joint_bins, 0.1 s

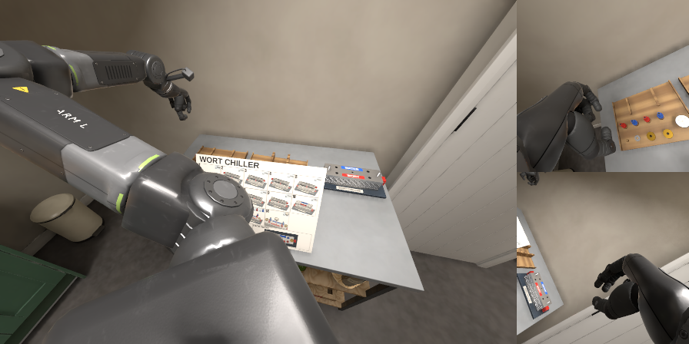R joints 102 44 -69 97 -53 45 134, 477 -29 508, 39 55 -74, -9 82 56, 14, tips 15 32 124, 24 61 126, 6 62 125, -10 40 66, -21 39 60. L joints 57 147 -82 93 108 -41 18, 19 763 311, 1 -1 -100, -39 -92 0, 18, tips 17 -24 107, 17 -70 108, 6 -44 74, -10 -40 66, -21 -39 60. Torso joints 292. Base. Head 67 44. Camera 40 77 625, 25 66 -71, 92 -39 -4

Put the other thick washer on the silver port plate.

128 128 128 128 128 128 128 37 128 128 128 128 128 128 128 128 128 128 128 128 128 128 128 133 125 118 125 123 133 130 45 128 128 128 128 128 128 128 128 128 128 128 128 128 128 128 128 128 128 128 128 128
